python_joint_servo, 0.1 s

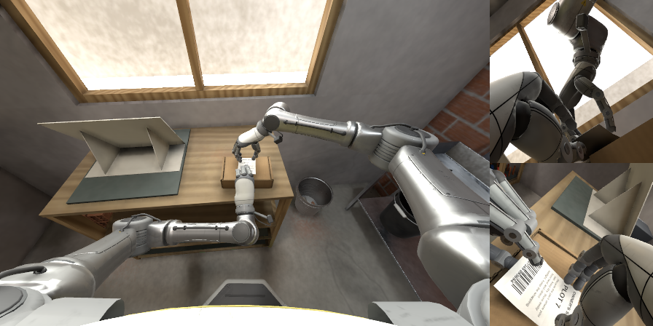R joints 68 39 -68 97 93 -55 -27, 628 -4 873, 0 0 -100, -1 100 0, 41, tips 14 22 134, 24 79 136, 7 80 135, -11 81 132. L joints 33 22 -77 118 108 95 -100, 551 0 877, 94 8 -34, -33 -4 -94, 9, tips 16 -33 134, 16 -69 136, 7 -47 80, -11 -43 71. Torso joints 693. Base. Head 1 48. Camera 135 1 1390, 67 1 -74, 1 -100 0
right.servo_j([1.192, 0.689, -1.183, 1.686, 1.625, -0.962, -0.478])
right.gripper.move(0.041)
right.move_thumb(0.014, 0.022, 0.134)
right.move_index(0.024, 0.079, 0.136)
right.move_middle(0.007, 0.080, 0.135)
right.move_ring(-0.011, 0.081, 0.132)
left.servo_j([0.569, 0.393, -1.345, 2.066, 1.878, 1.651, -1.749])
left.gripper.move(0.009)
left.move_thumb(0.016, -0.033, 0.134)
left.move_index(0.016, -0.069, 0.136)
left.move_middle(0.007, -0.047, 0.080)
left.move_ring(-0.011, -0.043, 0.071)
torso.move(0.693)
base.move(0.000, 0.000, 0.000)
head.move(0.009, 0.834)

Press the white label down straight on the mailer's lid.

right.servo_j([1.178, 0.678, -1.189, 1.673, 1.616, -0.954, -0.489])
right.move_middle(0.007, 0.081, 0.136)
left.servo_j([0.568, 0.393, -1.345, 2.065, 1.878, 1.650, -1.748])
left.move_thumb(0.015, -0.033, 0.134)
left.move_index(0.017, -0.068, 0.135)
left.move_middle(0.006, -0.047, 0.080)
left.move_ring(-0.011, -0.044, 0.070)
